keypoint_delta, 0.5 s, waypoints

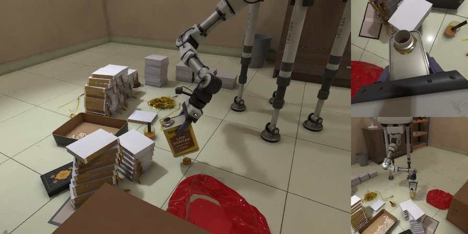R -1 517 783, -57 82 -5, -10 0 100, 71. Camera 720, -1 51 86, 100 2 0

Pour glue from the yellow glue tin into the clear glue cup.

R468490609538521514540521494
